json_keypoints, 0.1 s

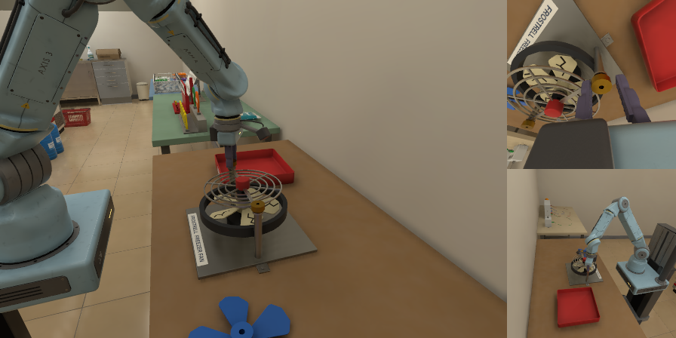R 505 41 142, 0 0 -100, 46 89 0, 33. Base. Camera 356 -621 429, 28 87 -41, 95 -31 -2
{"arm": {"points": [504.6, 41.3, 262.3, 492.6, 18.1, 142.3, 516.8, 64.7, 142.4]}, "base": [0.0, 0.0, 0.000]}

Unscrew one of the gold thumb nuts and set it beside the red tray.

{"arm": {"points": [504.3, 40.7, 262.5, 492.5, 15.8, 142.4, 517.7, 66.4, 142.7]}, "base": [0.0, -0.1, 0.000]}
